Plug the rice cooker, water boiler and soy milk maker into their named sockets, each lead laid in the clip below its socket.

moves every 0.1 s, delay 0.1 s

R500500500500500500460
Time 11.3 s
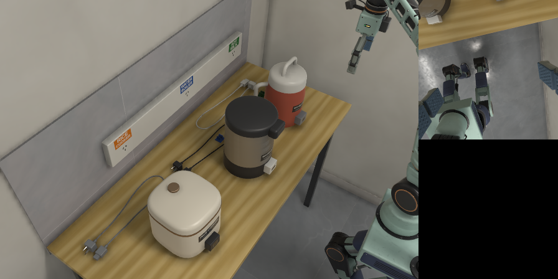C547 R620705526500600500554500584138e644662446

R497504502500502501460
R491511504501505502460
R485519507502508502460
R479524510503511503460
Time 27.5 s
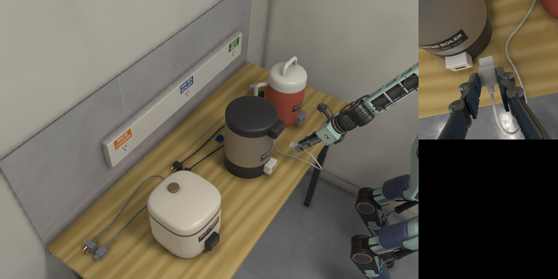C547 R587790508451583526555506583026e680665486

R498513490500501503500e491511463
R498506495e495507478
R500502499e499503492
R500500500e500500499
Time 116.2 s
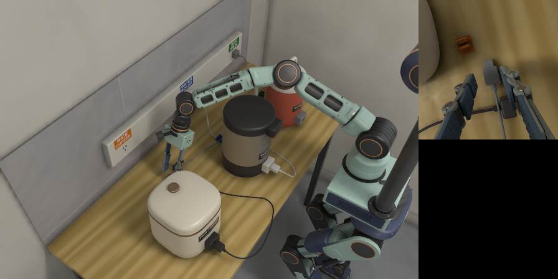C547 R464808493478594475423499563040e564718524

R500516502501501500500
R502514503
R502512502
R501508501
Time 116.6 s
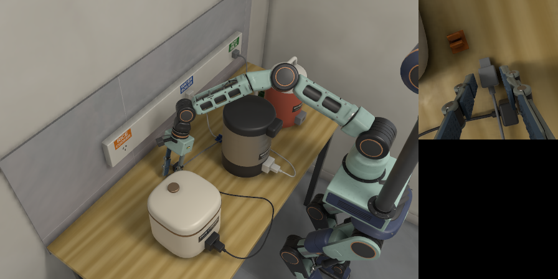C547 R464815494478595476424498564040e562721524

R500503501
hold
R500500500500500500460
hold
hold
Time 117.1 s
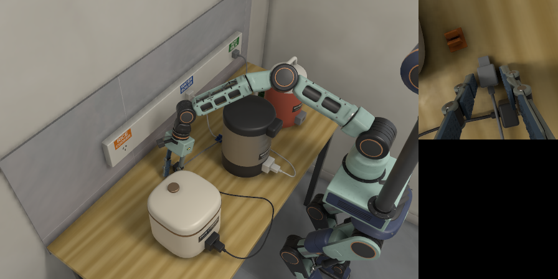C547 R464816494478595476424498564039e562721524

hold
hold
hold
R500498500
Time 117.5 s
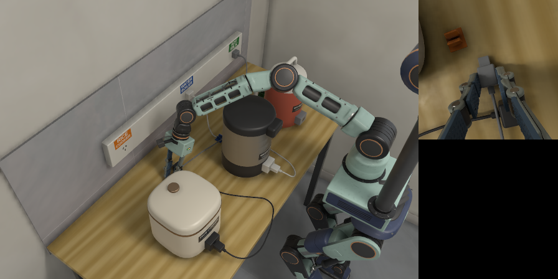C547 R464816494478595476424498564026e562721524

R500492500
R500486500
R500480500
R500478500
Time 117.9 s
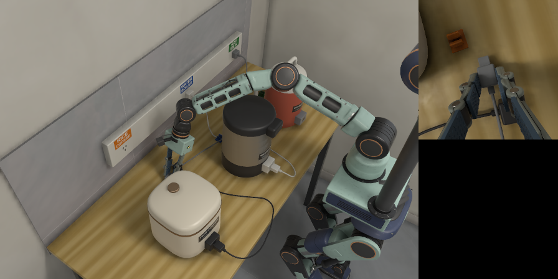C547 R464813494478595476424498564026e563720524

R500481499
R500487499
R500493500
hold
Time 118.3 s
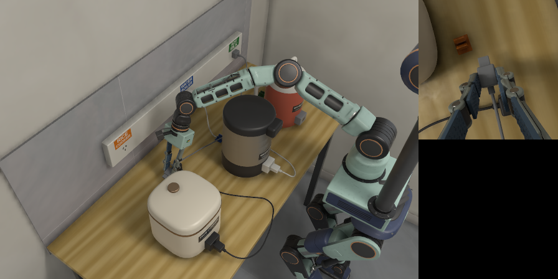C547 R464805494478595477424498564026e564716523

hold
hold
hold
hold
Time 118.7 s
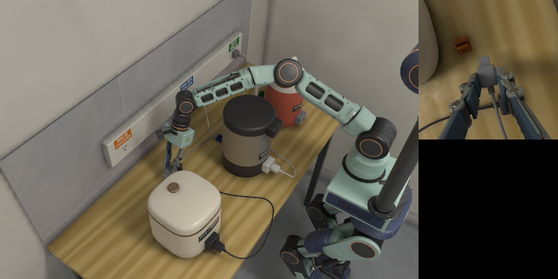C547 R464805494478595476424498564026e564716523

hold
hold
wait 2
R501489502499501500500
R503477506498502501500
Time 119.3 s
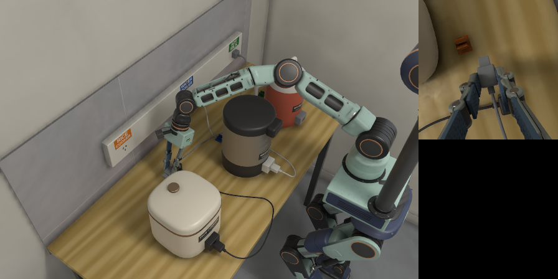C547 R464805494478595476424498564026e564716523

R505464510498502502500
R506456513497503502500
R507452514496504503500
R508450516496505504500
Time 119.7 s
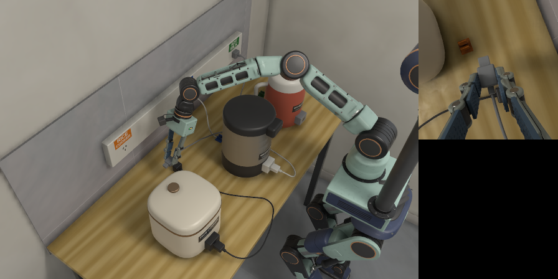C547 R466791498475593474426499567026e570708526

R510450518496506504500
R510451520496507504500
R511454521496508505500e529479511
R511454523496510506500
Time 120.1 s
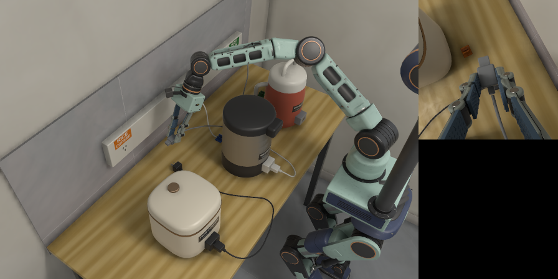C547 R470769506466590472433498574026e581697530

R512455524495511506500
R513455526495511507500
R514457527496512508500
R514458528496513508500
